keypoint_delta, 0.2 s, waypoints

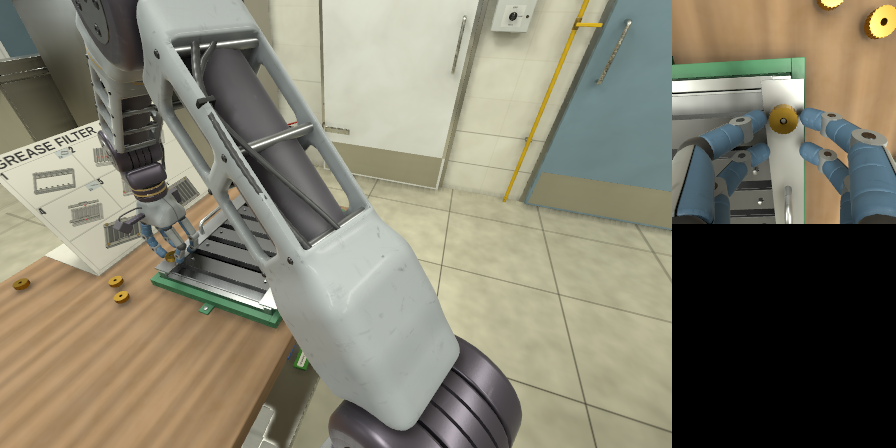R -366 479 513, 0 100 -1, -92 0 38, 30, tips 18 -23 146, 18 23 147, -18 23 146, -18 -22 146. Base. Camera 535, 0 62 79, 100 0 0

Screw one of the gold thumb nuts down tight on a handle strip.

R490500501507501528492501472t500500500i500501499m500500500r500500500 B500500500
